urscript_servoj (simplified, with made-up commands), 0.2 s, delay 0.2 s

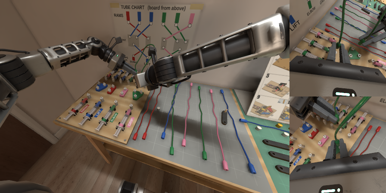R joints 116 4 -122 99 -127 33 87, 505 119 101, 58 49 -65, 64 -76 0, 12. L joints 85 45 -88 64 -41 66 -74, 581 178 102, 13 -80 -58, -99 -17 0, 12. Torso joints 300. Base. Head 13 43. Camera 121 18 379, 71 16 -68, 22 -98 0
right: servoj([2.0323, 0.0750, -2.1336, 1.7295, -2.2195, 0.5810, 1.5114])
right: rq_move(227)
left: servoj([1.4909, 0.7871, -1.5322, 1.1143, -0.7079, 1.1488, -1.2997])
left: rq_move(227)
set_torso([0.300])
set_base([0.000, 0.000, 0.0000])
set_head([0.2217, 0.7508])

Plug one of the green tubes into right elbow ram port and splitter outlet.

right: servoj([1.9803, 0.0756, -2.1344, 1.7281, -2.2948, 0.5989, 1.5470])
right: rq_move(255)
left: servoj([1.4582, 0.7828, -1.5329, 1.1106, -0.7096, 1.1259, -1.3256])
left: rq_move(255)
set_torso([0.301])
